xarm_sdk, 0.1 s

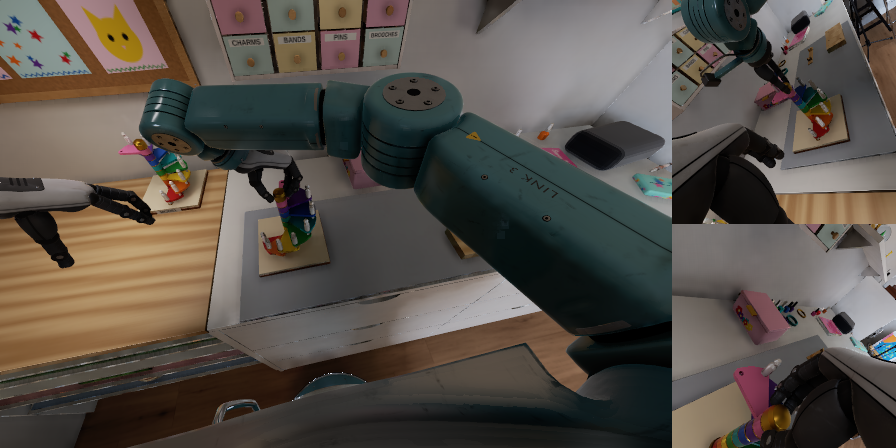R 500 31 196, 0 0 -100, 37 -93 0, 24, tips 14 26 124, 24 66 125, 7 65 125. L 416 304 231, 0 0 -100, -58 82 0, 96, tips 15 12 123, 21 -106 124, 4 -106 125. Base. Head -12 52. Camera 131 -16 537, 60 -13 -79, -21 -98 0
right.set_servo_cartesian([500.5, 30.5, 195.9, -179.8, 0.1, 21.5])
right.set_gripper_position(210)
right.move_thumb(13.8, 26.5, 123.8)
right.move_index(23.9, 65.5, 125.2)
right.move_middle(6.5, 64.8, 124.8)
left.set_servo_cartesian([415.7, 303.6, 231.0, -180.0, 0.2, -144.8])
left.set_gripper_position(850)
left.move_thumb(15.2, 12.0, 123.1)
left.move_index(21.2, -105.7, 124.2)
left.move_middle(4.1, -106.2, 125.3)
base.move(0.0, 0.0, 0.0)
head.move(-12.0, 51.9)

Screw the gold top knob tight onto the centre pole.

right.set_servo_cartesian([500.7, 31.5, 195.9, -179.8, 0.1, 33.5])
right.set_gripper_position(301)
right.move_thumb(14.8, 22.5, 123.8)
right.move_index(23.9, 71.0, 125.3)
right.move_middle(6.5, 72.8, 124.8)
base.move(0.0, 0.1, 0.0)
head.move(-11.9, 51.9)
